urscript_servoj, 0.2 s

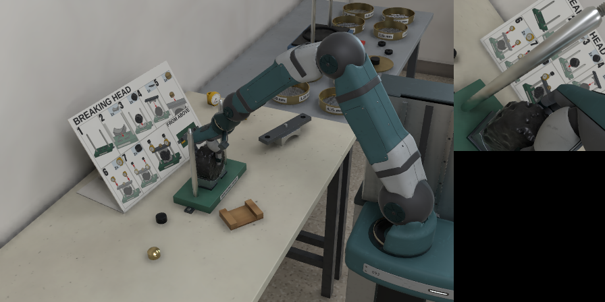R joints 104 26 107 10 -17, -77 -565 99, -18 1 -98, -1 -100 -1, 44, tips 17 17 125, 21 76 126, 4 76 125. Torso joints 547. Base. Camera 1068 115 1013, -73 -40 -56, -45 89 -5
servoj([1.8164, 0.4510, 1.8629, 0.1684, -0.2995])
rq_move(137)
set_thumb([0.017, 0.017, 0.125])
set_index([0.021, 0.076, 0.126])
set_middle([0.004, 0.076, 0.125])
set_torso([0.547])
set_base([0.000, 0.000, 0.0000])

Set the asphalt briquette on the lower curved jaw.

servoj([1.8178, 0.4520, 1.8624, 0.1729, -0.2994])
rq_move(127)
set_thumb([0.017, 0.014, 0.125])
set_index([0.020, 0.079, 0.126])
set_middle([0.004, 0.079, 0.125])
set_base([0.000, 0.000, -0.0002])
